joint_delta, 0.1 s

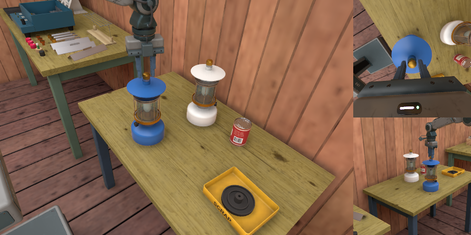R joints -13 34 -20 80 11 68 103, 637 0 283, 1 -2 -100, 93 -36 1, 33. Torso joints 404. Base. Camera 257 -586 661, 52 58 -63, 77 -64 5

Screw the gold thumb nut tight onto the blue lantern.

R543494565499465498239500
